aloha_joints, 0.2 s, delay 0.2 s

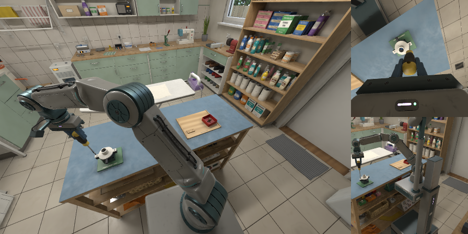R joints -35 38 26 69 -19 77 78, 456 456 259, 4 -1 -100, 30 95 0, 31. Torso joints 554. Base. Head -18 44. Camera 2 126 709, 68 -22 -70, -30 -95 0
[-0.609, 0.656, 0.460, 1.199, -0.326, 1.339, 1.359, 0.28, 0.554, 0.000, 0.000, 0.000, -0.308, 0.770]

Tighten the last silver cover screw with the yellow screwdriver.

[-0.477, 0.685, 0.687, 1.230, -0.454, 1.323, 0.506, 0.20, 0.553, 0.000, 0.000, 0.000, -0.307, 0.770]
